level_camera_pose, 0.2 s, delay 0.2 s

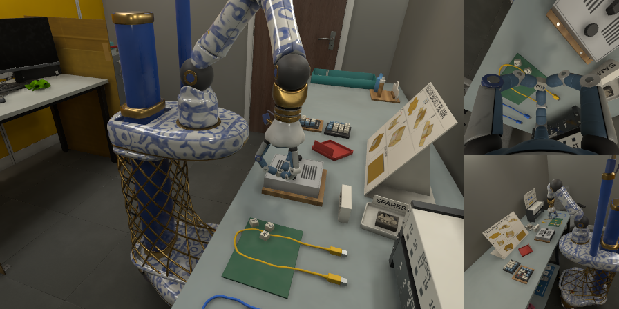R 129 390 622, 0 100 -1, 99 0 -12, 18, tips 0 -17 132, 15 8 133, -15 8 133. Base. Camera 521, 1 48 88, 100 -2 0
R532598405500600499599500488018t500500500i500500500m500500500 B500500500

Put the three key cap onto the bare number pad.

R542597436500600500592500539003t500501499i496498498m504498497
